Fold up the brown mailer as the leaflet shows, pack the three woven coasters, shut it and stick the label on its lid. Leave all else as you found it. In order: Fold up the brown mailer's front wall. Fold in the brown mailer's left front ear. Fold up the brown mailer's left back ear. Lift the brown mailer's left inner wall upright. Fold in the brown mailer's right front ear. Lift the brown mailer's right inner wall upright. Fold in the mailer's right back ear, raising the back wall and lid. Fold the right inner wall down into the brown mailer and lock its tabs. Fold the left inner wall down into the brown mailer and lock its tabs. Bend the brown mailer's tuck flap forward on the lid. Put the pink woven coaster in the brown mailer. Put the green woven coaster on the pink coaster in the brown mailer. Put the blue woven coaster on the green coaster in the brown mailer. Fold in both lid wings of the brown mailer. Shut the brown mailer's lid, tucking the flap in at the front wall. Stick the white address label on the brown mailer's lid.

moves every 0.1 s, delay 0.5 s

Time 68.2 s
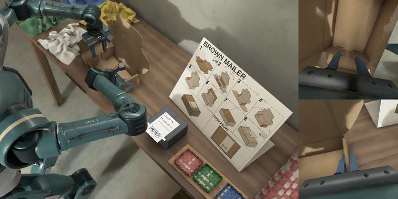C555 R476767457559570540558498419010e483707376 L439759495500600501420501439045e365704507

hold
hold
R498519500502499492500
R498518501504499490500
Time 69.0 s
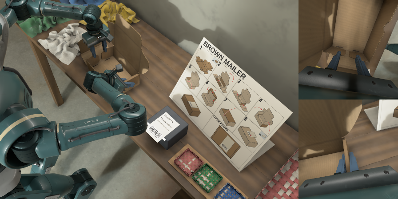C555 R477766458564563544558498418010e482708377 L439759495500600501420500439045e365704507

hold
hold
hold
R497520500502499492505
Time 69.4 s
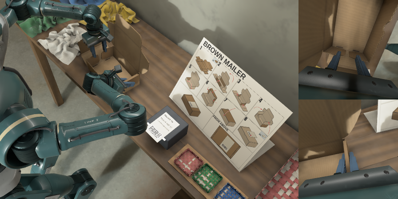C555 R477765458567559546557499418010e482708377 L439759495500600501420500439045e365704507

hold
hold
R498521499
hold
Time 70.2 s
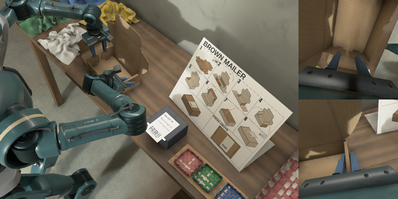C555 R477765459567557547559498419014e482708377 L439759495500600501420500439046e365704507

R498520498499501498510
R498517498497501502500
R498513498497502504500
R499508499497502504500
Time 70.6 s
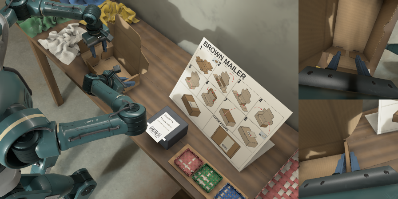C555 R477765459567557548559498419014e482708377 L439759495500600501420500439046e365704507

R500504499497501505500
R500500500498501505500
R501498500499501503500
hold
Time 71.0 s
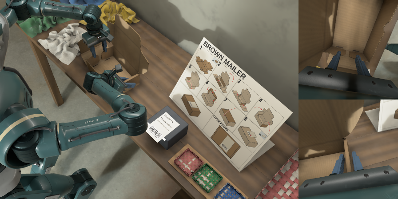C555 R476766458563563545559498419024e483708376 L439759495500600500420500439045e365704507

hold
hold
hold
hold
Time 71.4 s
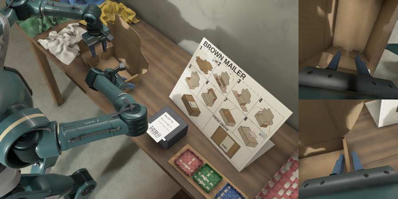C555 R476766458557571542558500419024e483707375 L439759495500600500420500439045e365704507

R501502501
R501503501
hold
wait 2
R501509501 L499502501499502500505
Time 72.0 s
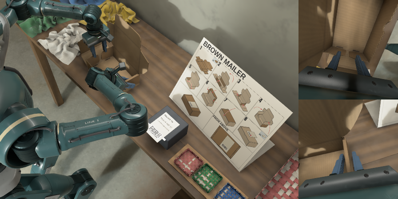C555 R476766458558570541558500419024e483706375 L439759495500600500420500439045e365704507

R501515501499500500482 L498489503
R500512500 L492479505500490498500
L485471505500476497480e479486509
R501509499500500499500 L484476506498469497500e477488509
L487480507498468497500e480490507
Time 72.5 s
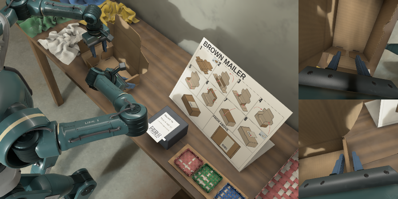C555 R476766458558570541558500419024e483706375 L439759495500600500420500439045e365704507

L489484507498468497500e481494506
R501509500501500499497 L491485507498471497500e483495505
R501509500500500499497 L495492505498481498500e489497503
R501509500500500499497 L499498502
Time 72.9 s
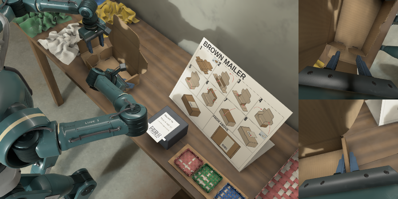C555 R476768458557571541558500419010e483707375 L435751497501600500430501428048e360700509

R501509499500500499497
R501509499501500499497
R501509500501500499497
R501509500500500499497
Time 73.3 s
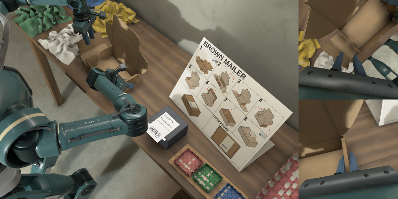C555 R476768458557571541558500419009e483707375 L429743500507600499469501405030e353697512

R501509500500500499497
R501509500500501499497
R501509499501501499497
hold
R501509500500500499497
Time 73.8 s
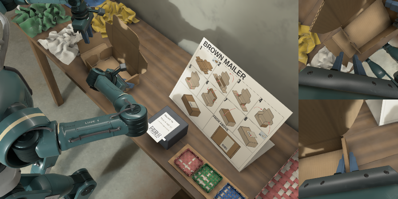C555 R476768458557571541558501419009e483707375 L429742500507600499475501403030e352696512

R501509500500500498497
R501509500500500499497
R501509500501501499497
hold
R501509500501501499497
R501509500501501499497 L500500507498494499486
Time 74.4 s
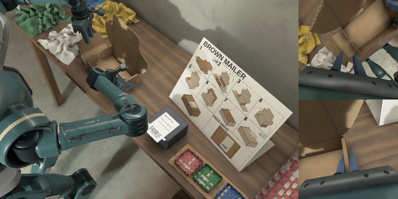C555 R476768458557571541558500419009e483707375 L429742500507600499475501403030e352696512

R501509500501501499497 L498499518496482497500
R501509500501501499497 L496499527494474496500
R501509500501501499497 L495499530493471495500
R501509500501501499497 L495498530493471495500
R501509500500501499497 L496498529493471496500
R501509500500501499497 L496500530493472495500e484501502
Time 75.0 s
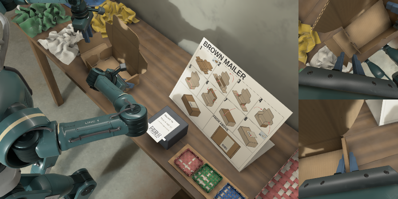C555 R476768458557571541558500419009e483707375 L429742502508600498481499402021e351697512

Re499503502 L496505531492472494500e483503502
L496515528491477493500
L497530522490486491500
L503539508490494491506
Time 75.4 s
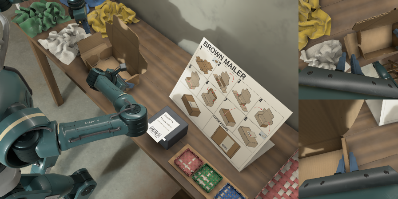C555 R476768458557571541558500419009e483707375 L427741514517598493523489403016e344699514

L515536489490498492500
R501509500501500499500 L521521477491500493515
L519502476492500493500
L517491479492500493516
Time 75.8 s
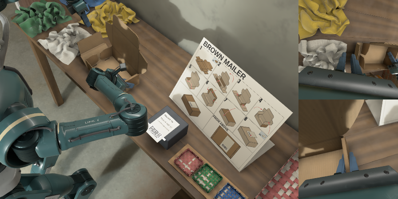C555 R476768458557571541558500419009e483707375 L425745525529595490554475420016e337701515

L516492478491500494500e505501500
L518496476491500493517
L520500473491499492500
R501509500501500499497 L521505471492499492513
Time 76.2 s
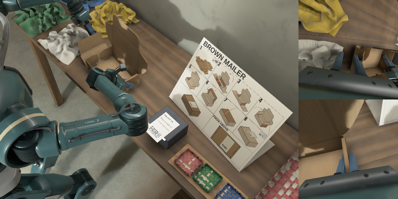C555 R476768458557571541558500419009e483707375 L430756521541589478552458426034e335710515

R501509500501500499497 L521509472494498493500
R501509500501500499497 L518513476500497495489
R501509500500500498497 L513514483508496499500
R501509500500500498497 L508515490515496503475
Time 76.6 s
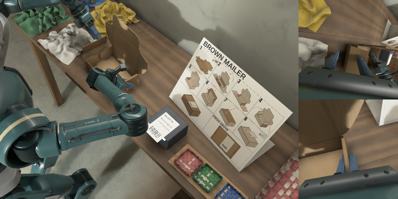C555 R476768458557571541558500419009e483707375 L437753511550581468548444433060e336712514

L504515495521495505500
R501509500501501499500 L501514499524495505481
R501509500501501499497 L501514499524495505500e515487499
L501514499523496503493e516491498
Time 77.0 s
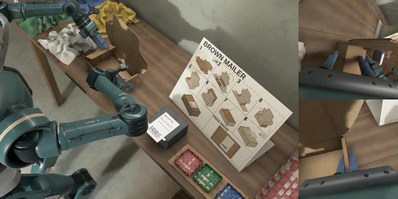C555 R476768458557571541558501419009e483707375 L445757500558575467545437437059e338717514

L501514499524497501500
L501515498524498500500
R501509500501500499497 L502513499519499499500
R501509500501500499497 L502509499
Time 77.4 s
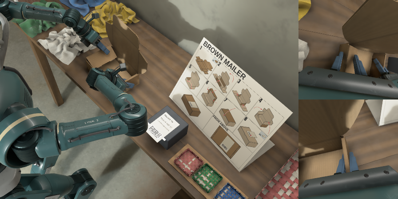C555 R476768458557571541558500419009e483707375 L446761499554584497553462424031e342712514

R501509500501500499497 L501506500501500500500
R501509500501500499497
R501509500501500499497
R501501501500500500497 L501501501500500500500
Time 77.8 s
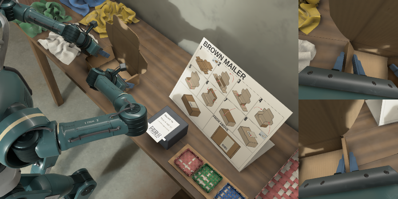C555 R476768458557571541558500419009e483707375 L445765499553580530558492419027e348710513

R501501501500500500497
R501501501
L500501500
hold
R500502500 L500503500501500500500
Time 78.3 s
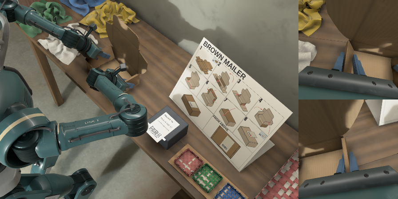C555 R476768458557571541558501419009e483707375 L446765499554577533558495419027e349711512

R499505500501500498497 L500506500505500498500
R499508500501500498497 L500509500508500497490
R499509500501500498500 L499510502506500498500
L499509503502500500490
L498508503499500501490
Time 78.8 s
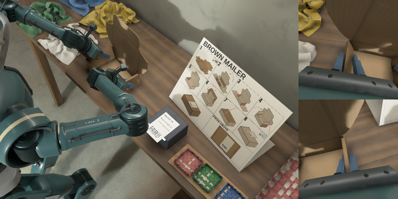C555 R476768458556572541558501419009e483707375 L446765499554577534558495419027e349711512

L498507504499500502490
L499506503499500502491
R499508500501500498497
R499508500501500498497
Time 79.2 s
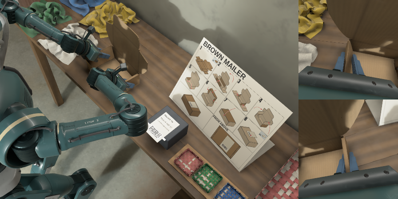C555 R476768458556572541558500419009e483707375 L446766500557571541558500419022e349713512

R499508500501500498497
hold
hold
L500504501500501501490
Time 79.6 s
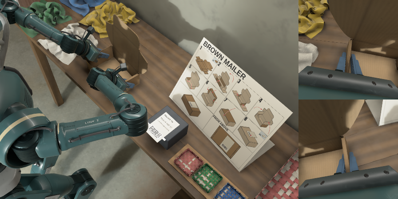C555 R476768458556572541558500419009e483707375 L445767501557571541558500419015e349713512

R499508500501500498497
R499508500501500498497 L500504501499501501495
hold
R499508500501500498497
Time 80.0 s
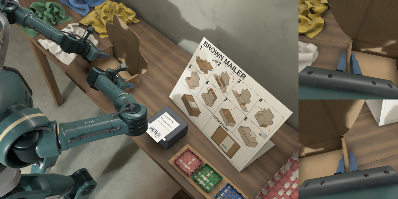C555 R476768458557572541558500419009e483707375 L445767501557572541558500419014e349713512

R499508500501500498497 L500504501500500501500
R499508500501500498497
R499508500501500498497 L501506500501500501500
R499508500501500498497 L501510500502501501500
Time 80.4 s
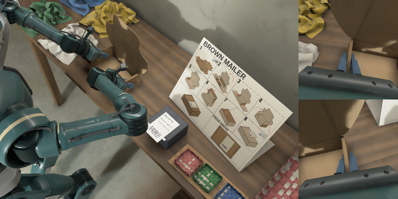C555 R476768458557572541558500419009e483707375 L445767501557572540558500419011e348713512

L501513500503501501500
R499508500501500498497 L500515500503501501500
R499508500501500498497 L500517501504501499500
R499508500501500498497 L501517501506501495500
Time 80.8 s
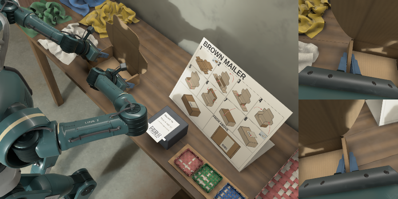C555 R476768458557572541558500419009e483707375 L445767501557572541558500419010e348713512

R499508500501500498497 L501516500508501493500e499513498
L501515500509501491500
L500515499508502491500
hold
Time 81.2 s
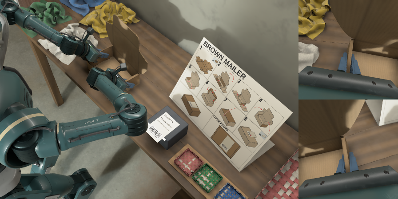C555 R476768458557572541558500419009e483707376 L445767501558569543558502419010e349714512

R499510500500500500500
R499510500500500500497
hold
R499510500500500500497
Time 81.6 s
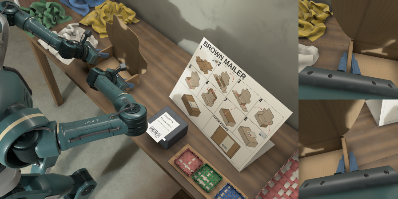C555 R476768458557571541558500419009e483707376 L445767502563561548559503419010e348716512

R499510500500500500497 L499518499505502496505
R499510500500500500497
hold
hold
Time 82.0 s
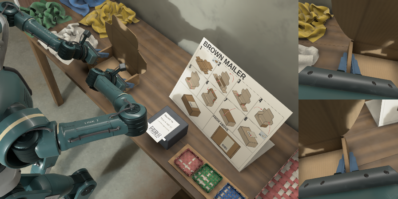C555 R476768458558571541558500419009e483707376 L445766502564559549559503419010e348716512

L498519499504500496500
hold
L497520499503499497510
L497519499501499499500
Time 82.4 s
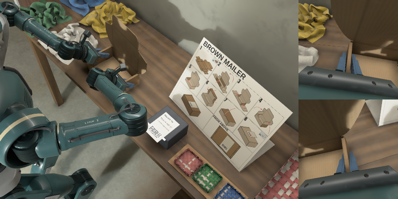C555 R476768458557572541558500419009e483707376 L446766502565559548558503418015e347716512

L497517499499499502500
L497513499497499503500
L498509500497499503500
L499505500496499503500
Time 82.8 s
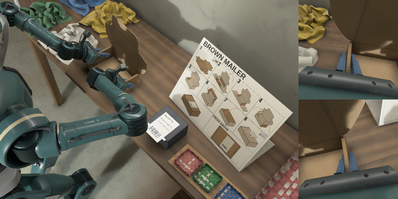C555 R476768458557572541558500419009e483707376 L446766502566558548557503418015e347716512

L499501501496499504500
L500499501497499503500
hold
hold
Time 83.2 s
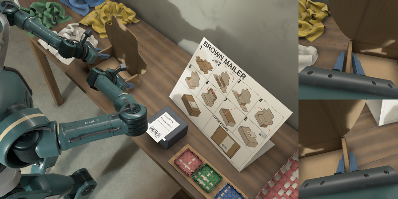C555 R476768458557572541558500419009e483707375 L445767501562564545557502418025e347715512

L500500501500500500500
hold
hold
hold
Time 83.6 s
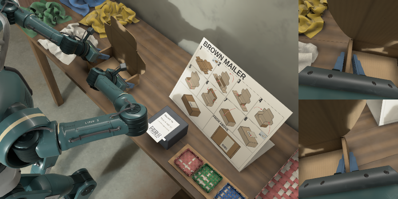C555 R476768458557572541558500419009e483707375 L445768501558571540557500418025e348714512

hold
hold
L500502501
hold
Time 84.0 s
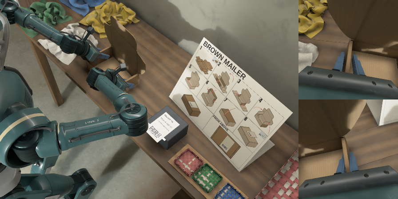C555 R476768458556572541558500419009e483707375 L445767501557571540558500418025e348713512

hold
R499508500501500498510 L500502501
R499508500501500498508 L500508501e500501500
R500509500 L500514501500500500482e502503499
R500513499499501495500 L501511500
R501517499496501492500 L500511500
R500518499
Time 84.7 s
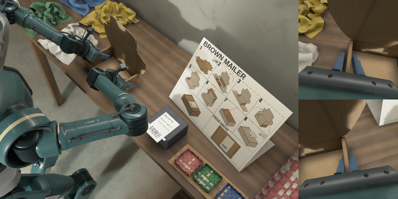C555 R476768458556572541559500419009e483707375 L445768501557571541558500418025e348714512

hold
hold
R499516500500500496509 L501510500500501500496
R499512500502501497500
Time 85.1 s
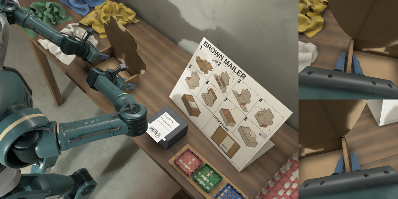C555 R476768458558571540558499419017e483707376 L445769501558571541558500418015e348713512

R499506501503501499500
R499501501504501500500
R499497501504501500500
R500496501
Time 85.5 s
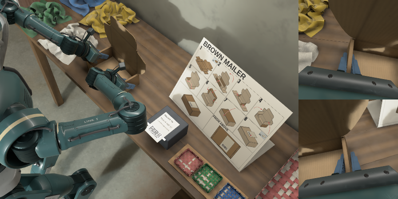C555 R476768457559571538559495419017e482707377 L445769501557571541558500419010e349713512

hold
hold
R501501500501500499500
hold
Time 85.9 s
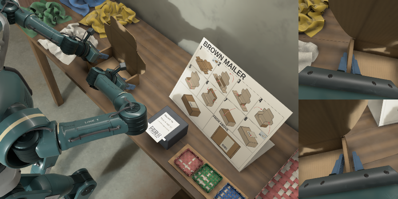C555 R476768458557572540559498419026e483707376 L445769501557571541558501419010e348714512

hold
hold
hold
R501501501
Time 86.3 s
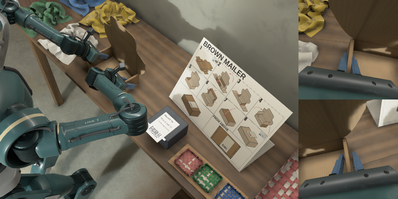C555 R476767458557571541558500419026e483706376 L445769501557571541558501419010e348713512

R501501502
hold
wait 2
R487485491
R475468482500502502524
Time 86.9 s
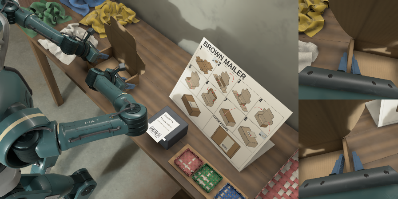C555 R476767458558570541558500419026e483707375 L445769501557571541558501419010e348713512

R477459481500509508500
R488461484500517516500
R497465489501522521500
R503470493501525523500
R505472496501526524500
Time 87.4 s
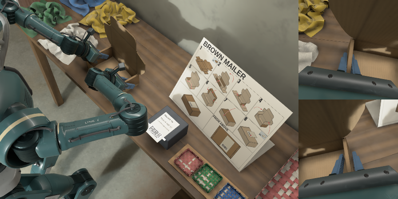C555 R474765456558570541558500419026e483705375 L445769501557571541558501419010e348713512

R505472497501526524500
R505474498502526524500
R506476499504526523500
R508479500505526522500
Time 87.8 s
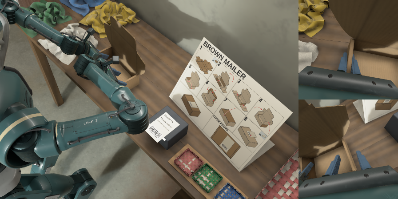C555 R467748449551580531540510409050e484698373 L445769501557571541558501419010e349713512

R509481501506527521500
R510482502507527520500
R511483504507527520500
R513483507507526521500
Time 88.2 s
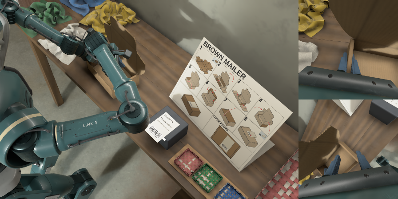C555 R469736447529594518498519402050e484695371 L445769501557571541558500419009e348713512

R517483512507525522500
R525485522507519522500
R528489533507512521500
R511498543505506515500
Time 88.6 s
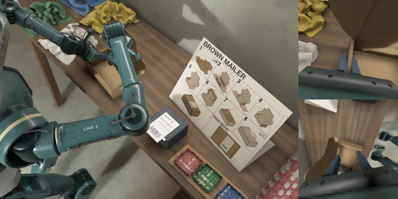C555 R472727447505598520454520413050e484696367 L445769501557571541558500419009e348713512

R490506546502502507470
R481508538501500502500
R486507524501500500460
R494504511500500499460
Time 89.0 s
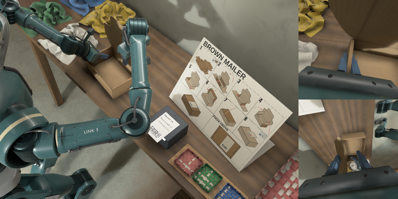C555 R479719452483593532423507437050e485697367 L445769501557571541558501419009e348713512

R498503505500500499460
R500501502500500500460
R501501500500500500466
hold
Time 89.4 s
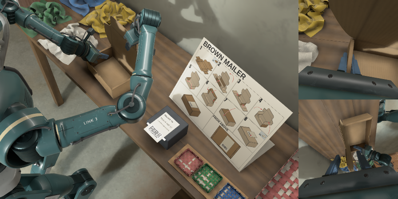C555 R479719469471588537419498441050e481698381 L445769501557571541558500419009e349713512

R501501501
hold
hold
hold
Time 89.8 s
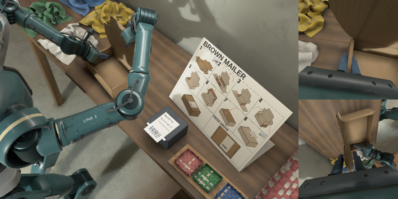C555 R477720472472588537419499441025e480698383 L445769501557571541558500419009e348713512

R504502503506500492500e504498488
R507503506512500483500
R510504508515500479500
R513506510516499478500
